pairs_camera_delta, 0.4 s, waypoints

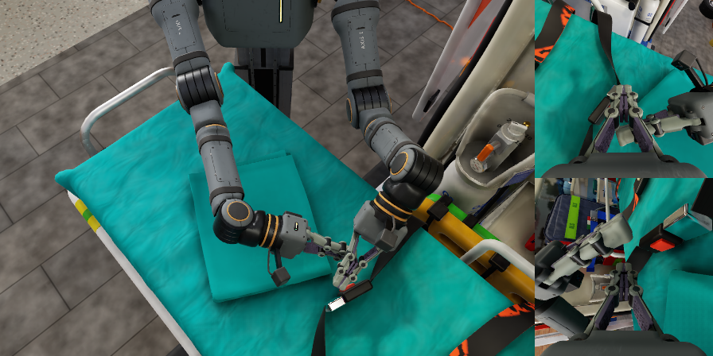R 153 145 775, 94 29 16, -31 59 75, 0. L 135 181 724, -47 83 30, -86 -50 4, 0. Camera 1937, -1 -49 -87

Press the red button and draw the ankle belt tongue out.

R: position x=-43 y=-11 z=-7 rotation rx=-0.3 ry=+0.6 rz=+0.7 grip=+35 | L: position x=-8 y=+5 z=+11 rotation rx=+2.2 ry=+9.3 rz=+1.5
